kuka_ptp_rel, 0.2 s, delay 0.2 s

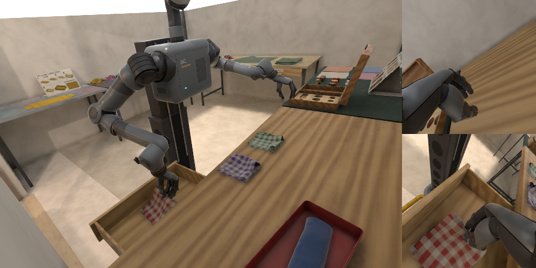R joints -50 32 -1 133 42 -76 -84, 178 -348 758, 0 -36 -93, 2 93 -36, 0, tips 17 41 122, 24 57 124, 6 57 124, -13 52 121. L joints -48 59 21 132 32 -39 38, 411 472 963, 21 3 -98, -96 -19 -21, 28, tips 17 -25 124, 26 -69 125, 6 -69 125, -15 -69 121. Torso joints 706. Base. Camera 749 -716 1379, -58 66 -47, 78 61 -11

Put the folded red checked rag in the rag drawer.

R: PTP_REL {A1 1.16, A2 -1.28, A3 -4.69, A4 -1.40, A5 -6.04, A6 1.22, A7 2.76}
L: GRIP(28.0)
